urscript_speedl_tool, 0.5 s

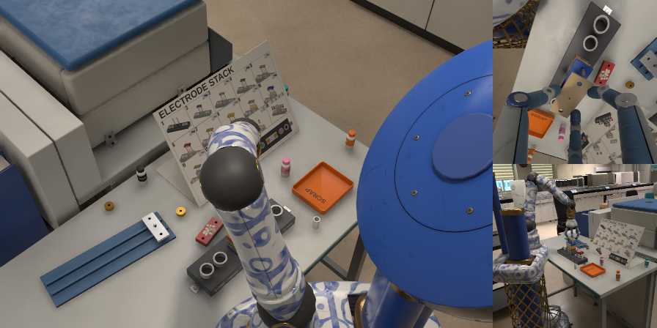R -4 1095 782, 0 100 -1, -71 0 71, 45, tips 0 -33 147, 25 16 146, -25 15 146. Base. Camera 2111, 0 77 64, 100 0 0

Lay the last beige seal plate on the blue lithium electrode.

speedl(in_tool([0.022, 0.000, 0.003, 0.01, -0.04, -0.02]), a=5)
rq_move(201)
set_thumb([0.000, 0.000, 0.000])
set_index([0.000, 0.000, 0.000])
set_middle([0.001, -0.002, -0.001])
set_base([0.000, 0.000, 0.000])
